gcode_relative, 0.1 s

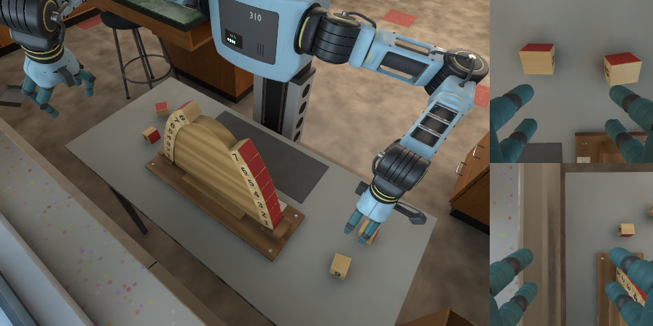R 570 -147 1127, 0 -38 -92, -100 0 0, 68, tips 18 -42 131, 19 42 131, -19 42 131, -19 -42 131. L 302 498 890, 0 0 -100, 100 -2 0, 67, tips 18 42 131, 19 -42 131, -19 -42 131, -19 41 131. Base. Camera 716 466 1520, -48 -38 -79, -61 79 -1

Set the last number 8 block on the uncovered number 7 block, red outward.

T1 G91 G1 X-2.4 Y-0.3 Z-2.1 A0.1 B0.7 C1.5 S66.2
T1 M100 (thumb) 0.0 3.1 0.0
T1 M100 (index) 0.0 -2.8 0.1
T1 M100 (middle) 0.0 -3.2 0.0
T1 M100 (ring) 0.0 3.2 0.1
T2 G91 G1 X-1.3 Y1.7 Z-1.5 A-0.5 B0.0 C0.0 S65.7
T2 M100 (thumb) 0.0 -2.6 0.0
T2 M100 (index) 0.0 2.5 0.0
T2 M100 (middle) 0.0 2.7 0.0
T2 M100 (ring) 0.0 -2.7 0.0
